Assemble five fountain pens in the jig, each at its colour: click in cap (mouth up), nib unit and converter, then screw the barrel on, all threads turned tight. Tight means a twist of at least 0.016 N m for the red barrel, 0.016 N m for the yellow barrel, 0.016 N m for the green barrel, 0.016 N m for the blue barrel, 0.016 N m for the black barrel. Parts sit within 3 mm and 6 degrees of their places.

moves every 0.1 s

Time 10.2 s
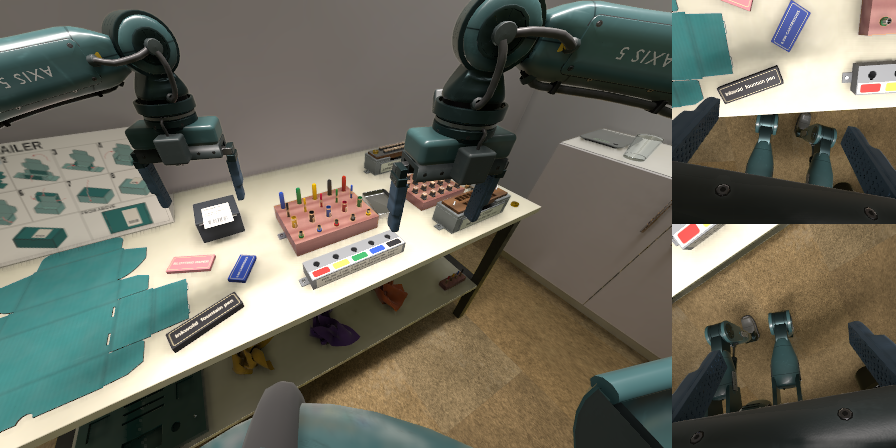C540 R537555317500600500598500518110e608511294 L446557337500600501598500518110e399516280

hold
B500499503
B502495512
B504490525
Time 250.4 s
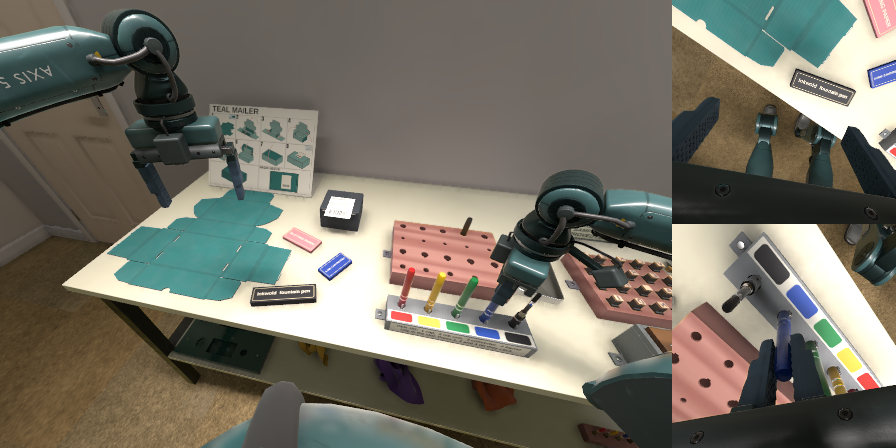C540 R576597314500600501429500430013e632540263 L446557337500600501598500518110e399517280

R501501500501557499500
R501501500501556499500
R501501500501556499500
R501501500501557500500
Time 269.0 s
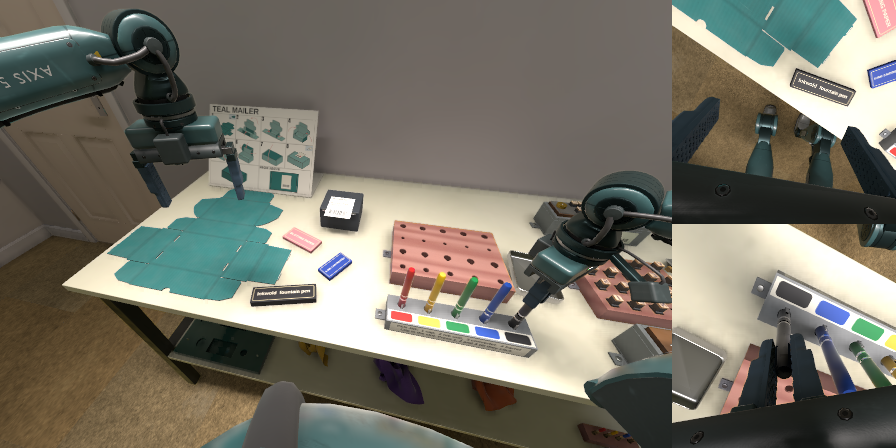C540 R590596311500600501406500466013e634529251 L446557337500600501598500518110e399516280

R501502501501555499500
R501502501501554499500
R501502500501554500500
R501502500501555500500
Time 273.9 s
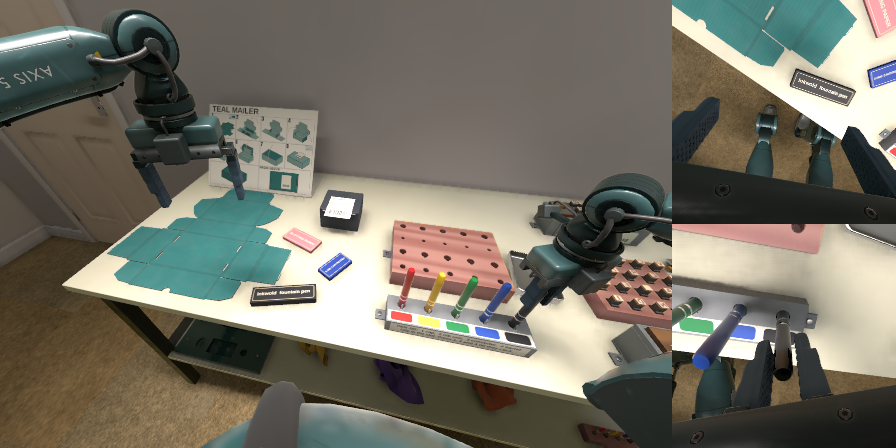C540 R590597311500600501596500527020e634528250 L446557337500600501598500518110e399517280

R500500500500478499500
R500500500500494499500
R500500500500499500500
R500500500500500500480
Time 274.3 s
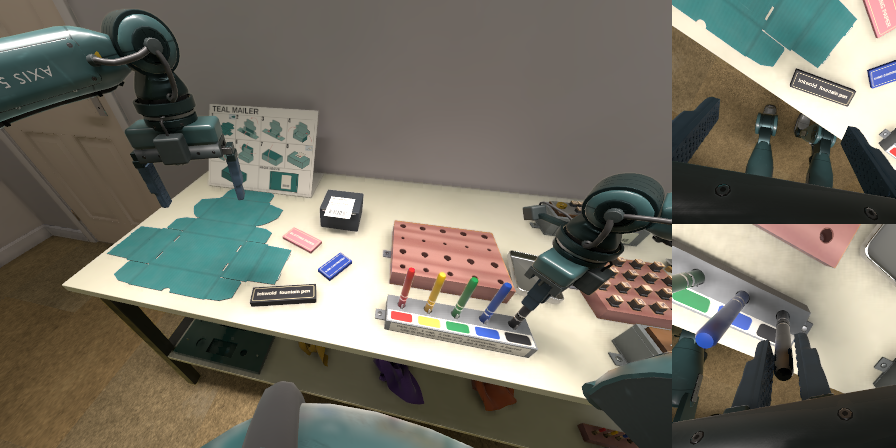C540 R590597311500600501589499546020e634528250 L446557337500600501598500518110e399516280

hold
hold
hold
R501500500500513500500
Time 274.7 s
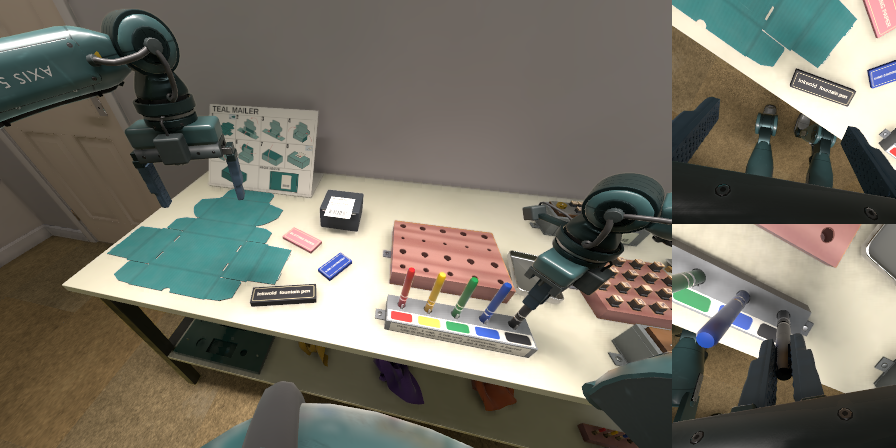C540 R590597311500600501589500545013e634529250 L446557337500600501598500518110e399517280

R500500500500535500500
R500500500501551500500
R500500500501556500500
R501500500501556500500
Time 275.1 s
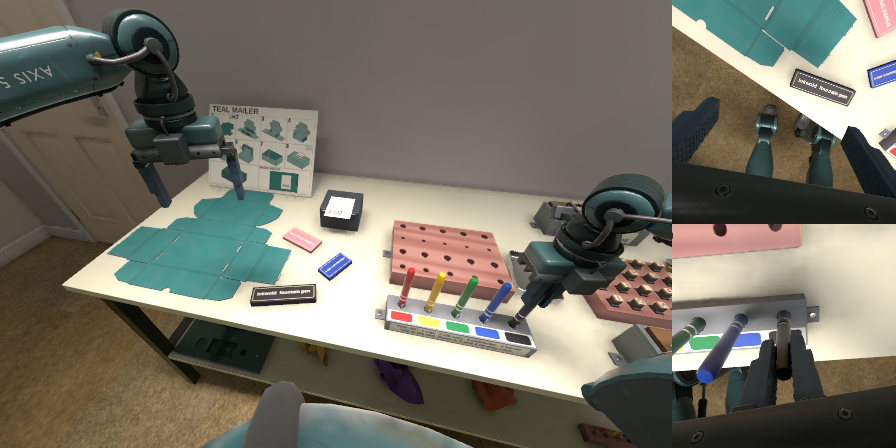C540 R590597311500600501599500483013e634528250 L446557337500600501598500518110e399517280

R501500501501556500500e501504499
R501500501501557500500
R501500501501557500500
R501500500502557500500
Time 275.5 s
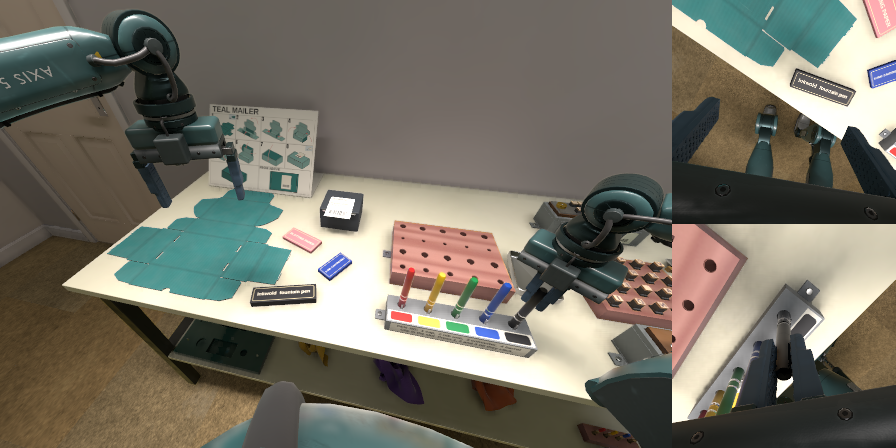C540 R590597311500600501554501416013e634529251 L446557337500600501598500518110e399517280

R501500500502557500500
R501500501501557500500
R501500501501557500500
R501500501501556499500
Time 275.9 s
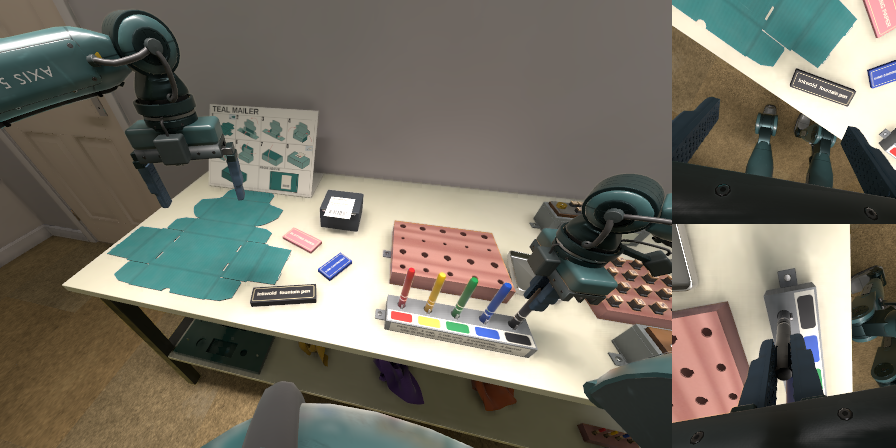C540 R590597311500600501473501404013e634529250 L446557337500600501598500518110e399517280

R501500500501556499500
R501500500501557499500
R501500500501557499500
R501500500501557499500
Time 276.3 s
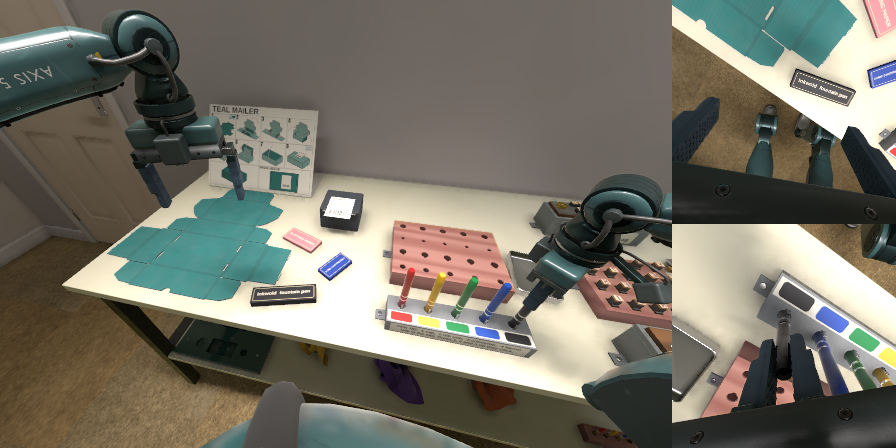C540 R590597311500600501411500455013e634529251 L446557337500600501598500518110e399517280

R501500500501557499500
R501500500501557499500e500503501
R501500500501557500500
R501500500501556500500
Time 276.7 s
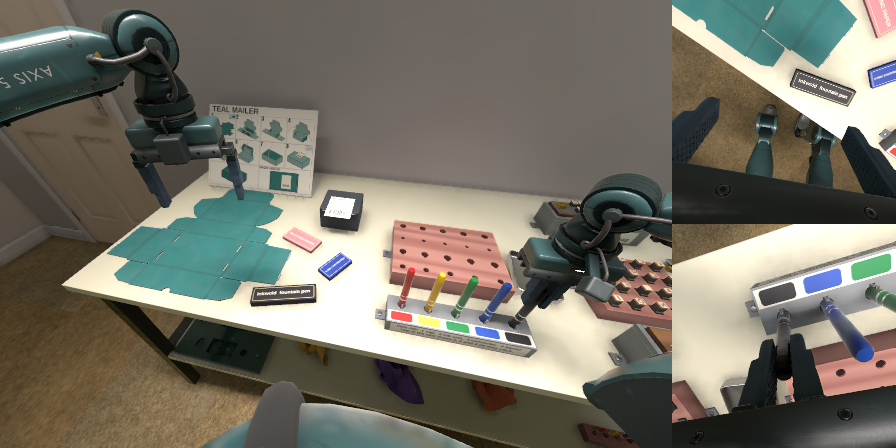C540 R590597311500600501407500536013e634529251 L446557337500600501598500518110e399516280

R501500500501556499500
R501500500500557499500
R501500500500557500500
R501500500501557500500
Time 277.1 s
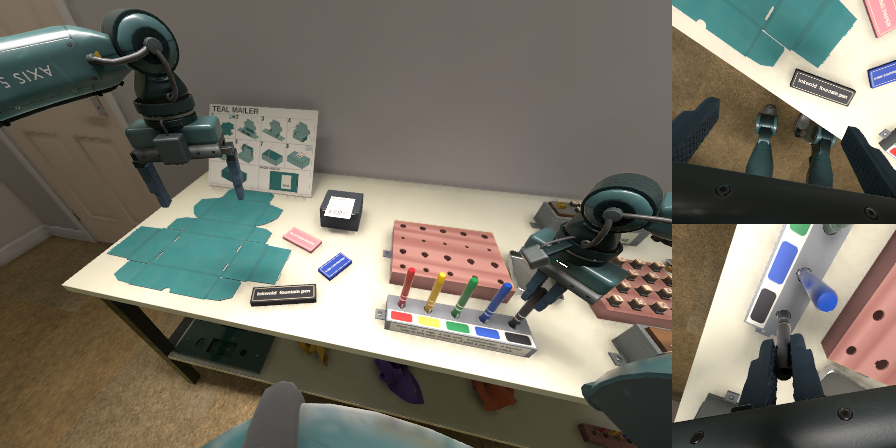C540 R590597311499600500464500593013e634528251 L446557337500600501598500518110e399516280

R501500500501557499500
R500500500500556499500e500503502
R501500500500557499500
R501500500501544500500
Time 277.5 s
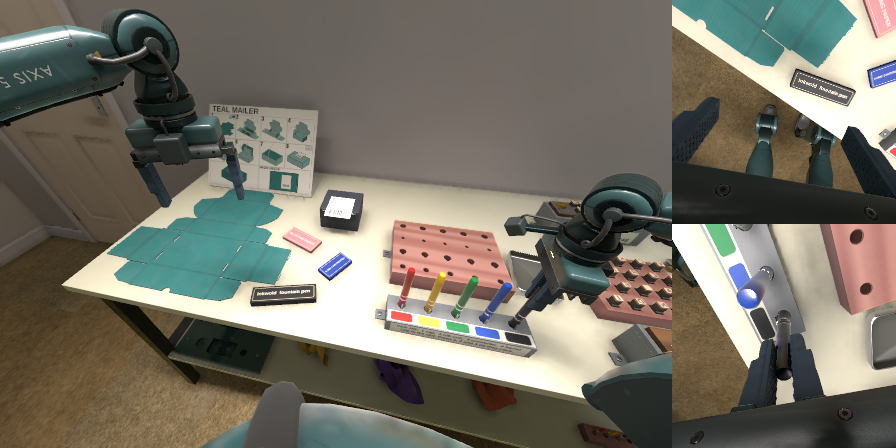C540 R590597311500600500545500589013e634529251 L446557337500600501598500518110e399516280

R501500500501522500500
R500500500500506499500
hold
hold
